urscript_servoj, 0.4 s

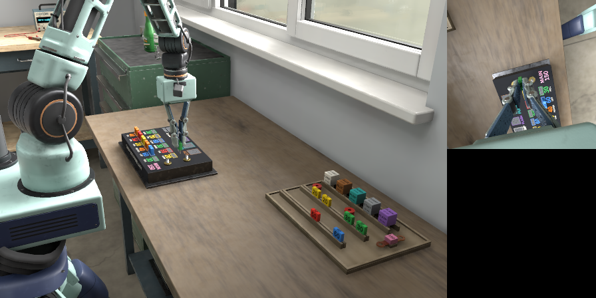R joints -20 27 19 115 -14 41 -41, 381 252 126, 0 -2 -100, -100 0 0, 8. Torso joints 370. Base. Camera -14 -897 645, 38 83 -41, 91 -42 0
servoj([-0.3504, 0.4680, 0.3377, 2.0048, -0.2510, 0.7212, -0.7193])
rq_move(241)
set_torso([0.370])
set_base([0.000, 0.000, 0.0000])

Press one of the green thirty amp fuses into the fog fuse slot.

servoj([-0.5441, 0.5026, 0.3193, 1.9899, -0.2474, 0.7013, -0.5468])
rq_move(255)
